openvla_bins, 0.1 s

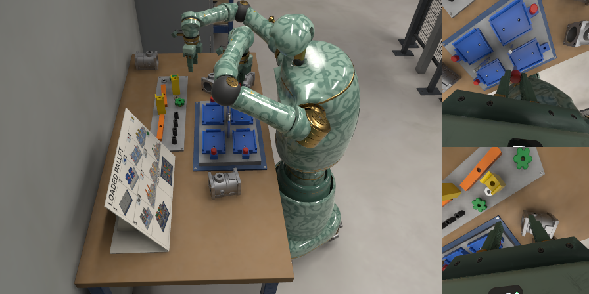R -126 -371 1692, 0 69 72, 27 -69 67, 54. L 70 -245 1482, -1 69 72, 63 -55 55, 20. Base. Camera 1104, 0 -70 -72

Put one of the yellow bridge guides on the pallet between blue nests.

128 128 128 128 128 128 126 134 138 141 128 128 128 0 128 128 128
